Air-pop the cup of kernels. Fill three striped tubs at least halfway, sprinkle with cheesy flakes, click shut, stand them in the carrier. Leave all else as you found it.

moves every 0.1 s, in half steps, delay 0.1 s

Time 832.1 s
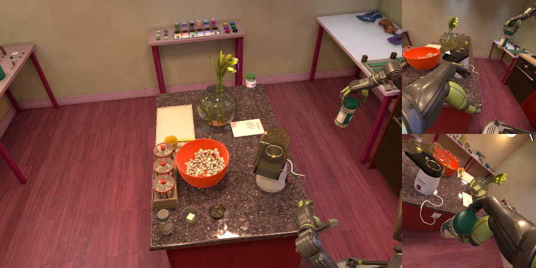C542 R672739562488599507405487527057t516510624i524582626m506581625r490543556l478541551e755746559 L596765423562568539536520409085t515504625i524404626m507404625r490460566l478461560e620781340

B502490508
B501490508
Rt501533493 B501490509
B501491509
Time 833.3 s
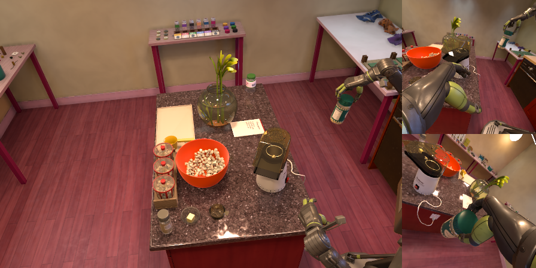C542 R669739569488599507403487522057t515510624i524582626m506581625r490543556l478541551e752746571 L601765426559568543541520411085t515504625i524404626m507404625r490460566l478461560e629781343

B517479517
B526468524
B533459530
B537455534
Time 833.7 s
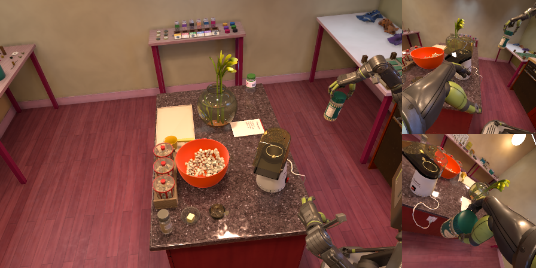C542 R659738577487599507402486516057t515510624i524582626m506581625r490543556l478541551e744746582 L600765430557568547546520414085t515504625i524404626m507404625r490460566l478461560e631781350

B539453536
B537455535
B532460531
B526468525
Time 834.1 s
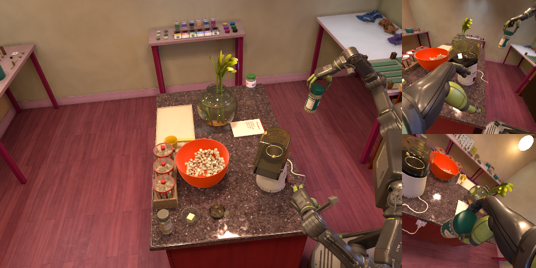C542 R639740598487599504401487506057t515510624i524582626m506581625r490543556l478541551e723746610 L595765446552568552555520419085t515504625i524404626m507404625r490460566l478461560e636781366

B518478518
B510489509
hold
Rt500533493m501484496
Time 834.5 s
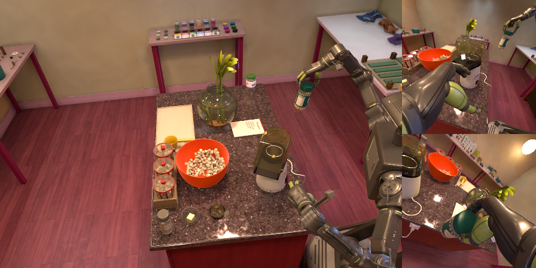C542 R630739604487599504401487501057t515510624i524582626m506581625r490543556l478541551e711746623 L593765450549568554559520422085t515504625i524404626m507404625r490460566l478461560e638780374

hold
hold
hold
hold
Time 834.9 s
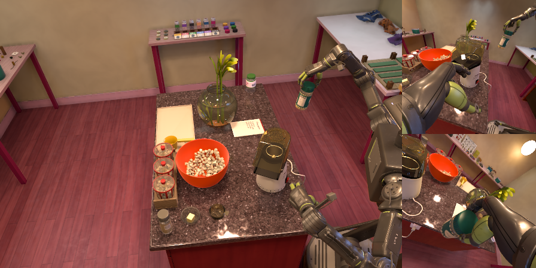C542 R630739602487599504401486501057t513510624i524582626m507582625r490543556l478541551e711746622 L593765448549568554559520422085t515504625i524404626m507404625r490460566l478461560e638781375

Rt503532494
hold
hold
hold
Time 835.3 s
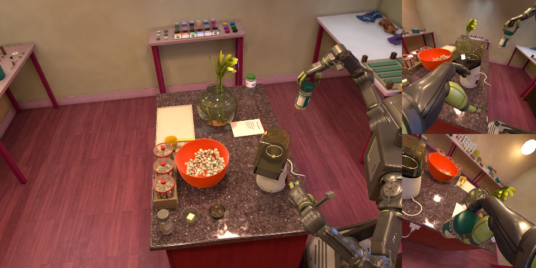C542 R630739603487599504401487501057t514510624i524582626m507582625r490543556l478541551e711746623 L593765449549568554559520421085t515504625i524404626m507404625r490460566l478461560e638781375

R502498500t504533493
hold
hold
hold
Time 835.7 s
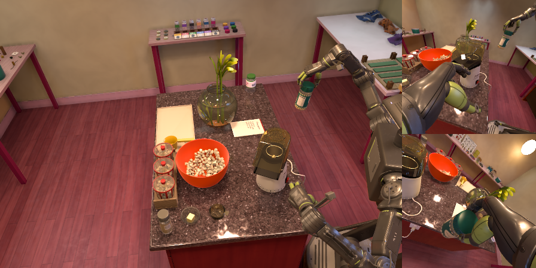C542 R630739603487599504401487501057t515510624i524582626m507582625r490543556l478541551e711746623 L593765449549568554559520422085t515504625i524404626m507404625r490460566l478461560e638781375

R500498498
R490502490500496500500
R473506479500494498500
R451514466500488496500
R430520452500482496500
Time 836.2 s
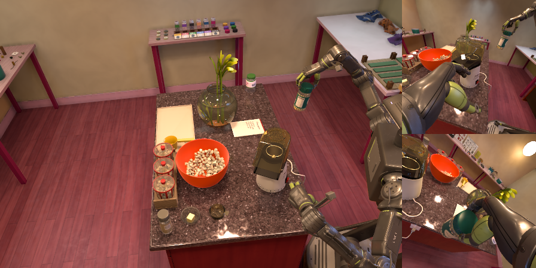C542 R627740601487599503401487499057t515510624i524582626m507582625r490543556l478541551e709745622 L593765449549568554559520422085t515504625i524404626m507404625r490460566l478461560e638781375

R418522443500480494500
R416524441500480494500t504534493m499483496
R416524441500480496500e425478477
R418524443500480496500
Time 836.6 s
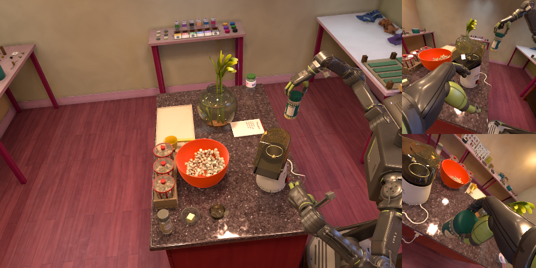C542 R610745590492600502401492485057t515510624i524582626m507582625r490543556l478541551e694742620 L593765449549568554559520422085t515504625i524404626m507404625r490460566l478461560e638781375

R418522443500480496500
R416524443500480496500
R416524443500480496500
R418526443500480496500
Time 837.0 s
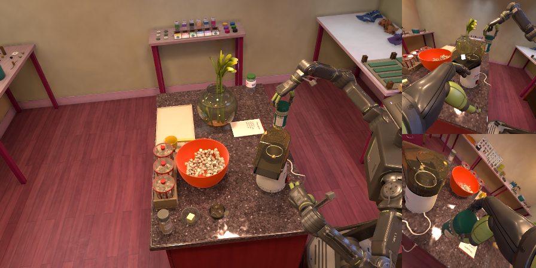C542 R591751577496600501405496470057t516510624i524582626m506581625r490543556l478541551e676739612 L593765449549568554559520422085t515504625i524404626m507404625r490460566l478461560e638781375

R424534451500482496500
R435546462500486496500
R453564482500492498500e465524477
R470582501500496500500e484534497
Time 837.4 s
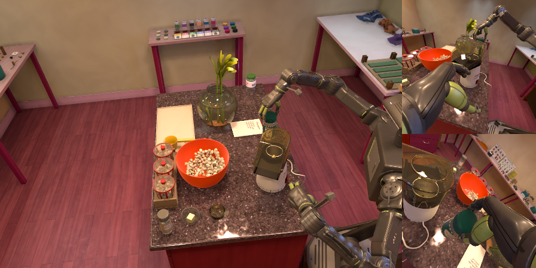C542 R574759566500600500410500457057t516510624i524582626m506581625r490543556l478541551e660741602 L593765449549568554559520422085t515504625i524404626m507404625r490460566l478461560e638781375

R480594513500498502500e490548508
R482600515e494550510
R484598515t501534493e494548508
R486590510e494544504
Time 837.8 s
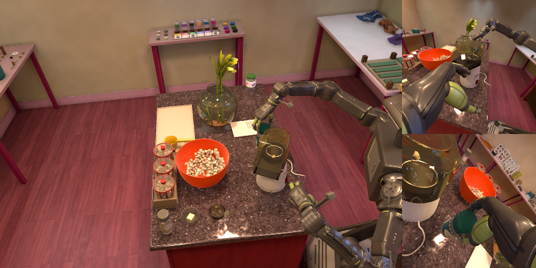C542 R567779567500600500410500456057t516510624i524582626m506581625r490543556l478541551e657749602 L593765449549568554559520422085t515504625i524404626m507404625r490460566l478461560e638781375

R492572506e496534502
R498554504
R502532504
R502516502
